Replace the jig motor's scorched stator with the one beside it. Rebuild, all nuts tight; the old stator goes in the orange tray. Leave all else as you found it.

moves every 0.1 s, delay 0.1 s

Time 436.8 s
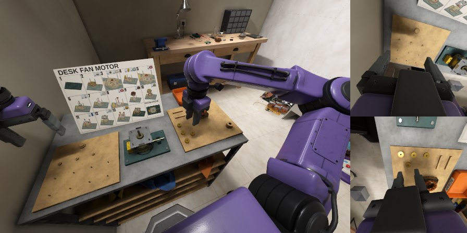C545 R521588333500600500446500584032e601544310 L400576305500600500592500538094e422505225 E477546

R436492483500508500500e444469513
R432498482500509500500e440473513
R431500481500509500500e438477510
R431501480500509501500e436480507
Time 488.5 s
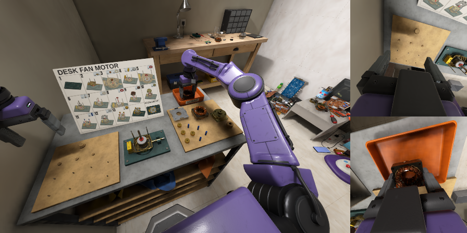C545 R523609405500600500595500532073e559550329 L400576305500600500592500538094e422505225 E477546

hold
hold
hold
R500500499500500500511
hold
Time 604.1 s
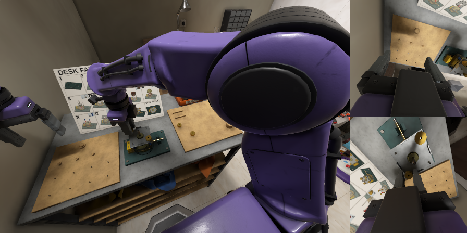C545 R459592324500600500499500400032e525511279 L400576305500600500592500538094e422505225 E477546

R500500500500465500500
R500500500500445500500e514502524
R500500500500430500500
R500500500500423500500
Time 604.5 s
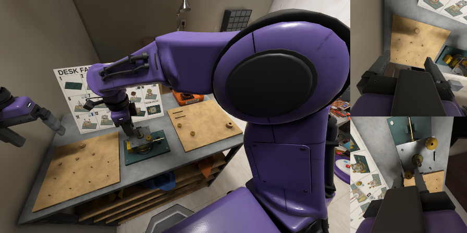C545 R459592324500600500538500407031e527511282 L400576305500600500592500538094e422505226 E477546

R500499500500421500500e520508536
R500499500500420500500
R500499500500420500500
R500500501500420500500e517516537
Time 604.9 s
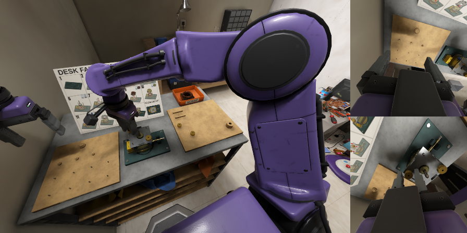C545 R459592323500600500595500468031e533513293 L400576305500600500592500538094e422505225 E477546

R500500500500420500500
R500500501500420500500
R500500500500419500500e513524533
R500500500500419500500
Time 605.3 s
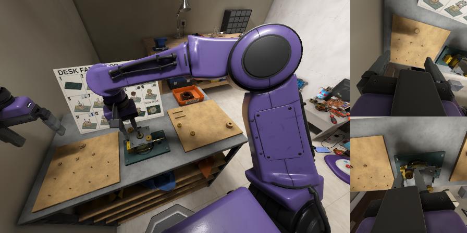C545 R459592323500600500590500543031e538518303 L400576305500600500592500538094e422505225 E477546

R500500500500420500500
R500500501500420500500e508528529
R500500501500420500500
R500500500500420500500e505531526
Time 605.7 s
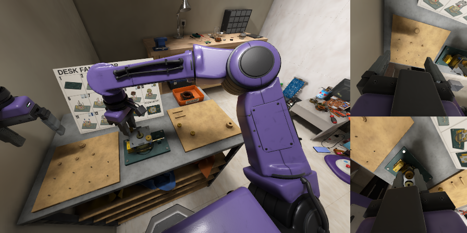C545 R459592323500600500514500599031e541526313 L400576305500600500592500539094e422505225 E477546

R500500501500420500500
R500500500500420500500e501532521
R500500500500419500500
R500500500500419500500e499534518
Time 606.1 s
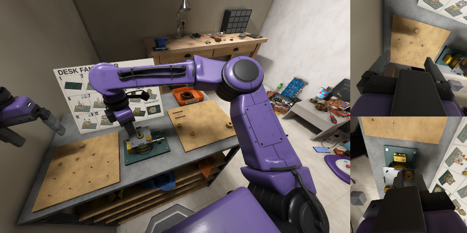C545 R459592323500600500433500574031e543536321 L400576305500600500592500538094e422505225 E477546

R500500500500419500500
R501500501500420500500e496534514
R500500500500420500500
R500500500500420500500e493534510
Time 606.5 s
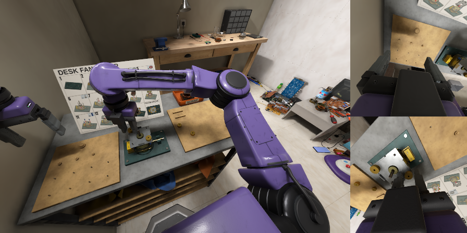C545 R459592323500600500400500495031e542546326 L400576305500600500592500538094e422505225 E477546

R500500500500420500500
R500501500500420500500e492535507
R500501500500420500500
R500500500500419500500
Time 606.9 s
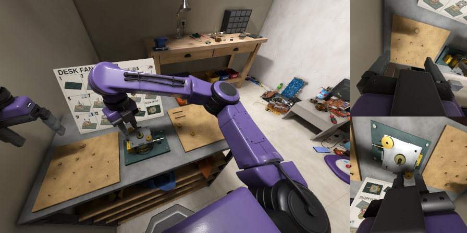C545 R459592323500600500440500420031e540556329 L400576305500600500592500538094e422505225 E477546

R500500500500419500500e494524502
R500500500500419500500e495519501
R500500500500420500500
R500500500500420500500
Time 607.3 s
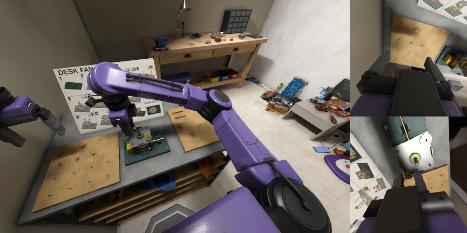C545 R459592323500600500523500403031e538565330 L400576305500600500592500538094e422505225 E477546

R500500500500420500500
R500500500500423500500
R500500500500444500500
R500500500500467500500
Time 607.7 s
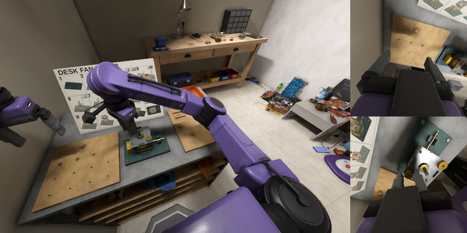C545 R459592323500600500589500454031e535572329 L400576305500600500592500538094e422505225 E477546

hold
hold
hold
hold
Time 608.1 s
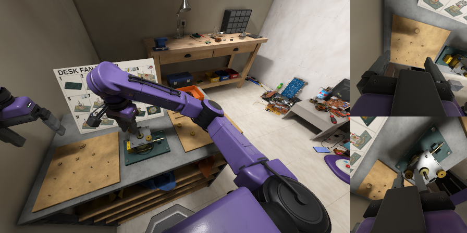C545 R459592323500600500596500472031e534575329 L400576305500600500592500538094e422505225 E477546

R500500500500501500469
hold
hold
hold
R500500500500504499500
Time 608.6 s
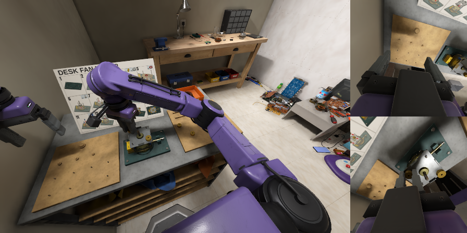C545 R459592323500600500596500471021e534575329 L400576305500600500592500538094e422505225 E477546

R500500500500524499500
R500500500500548499500e507485502
R500500500500568500500
R500500500500577500500e511475502
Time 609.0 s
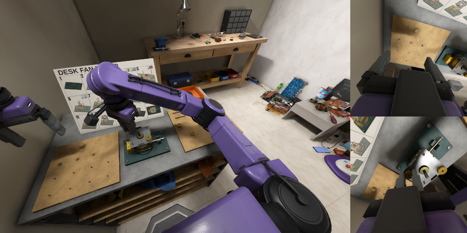C545 R459592323500600500588500453021e535573329 L400576305500600500592500538094e422505225 E477546

R500500500500580500500
R500500500500581500500
R500500500500582500500e512467498
R500500500500582500500
